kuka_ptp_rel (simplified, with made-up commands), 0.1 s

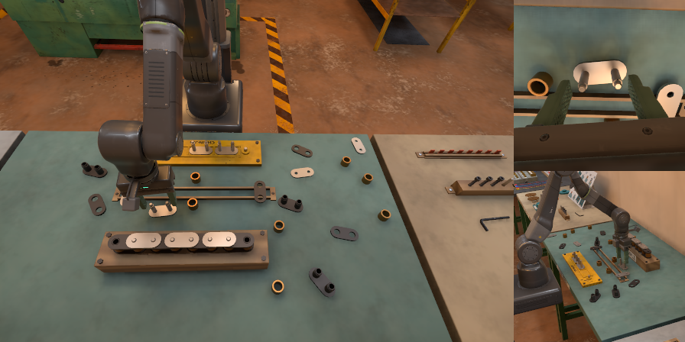R joints 1 36 95 0 49 -9, 511 -76 50, 0 0 -100, 13 -99 0, 64. Torso joints 441. Base. Camera 837 140 626, -60 5 -80, 2 100 5

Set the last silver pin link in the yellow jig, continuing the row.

PTP_REL {A1 0.01, A2 0.63, A3 0.28, A4 0.00, A5 -0.91, A6 -0.01}
